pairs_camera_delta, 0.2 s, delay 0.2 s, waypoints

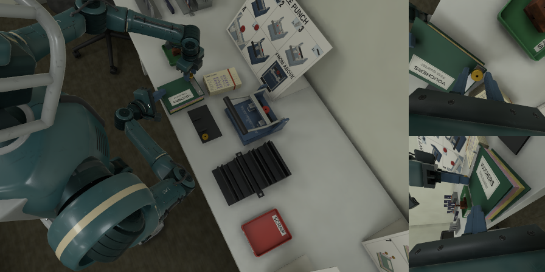R -164 -171 1020, 51 -55 66, 11 80 59, 0. L -57 -246 1052, -6 37 93, 59 -74 33, 34. Base. Camera 1745, 5 -38 -93

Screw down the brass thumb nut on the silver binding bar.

R: position x=+1 y=+3 z=+4 rotation rx=-0.4 ry=-0.4 rz=+0.1 grip=+1 | L: position x=+0 y=+0 z=+1 rotation rx=+1.7 ry=-9.6 rz=-24.6 | base forward=+0 left=+0 turn_left=+0.0
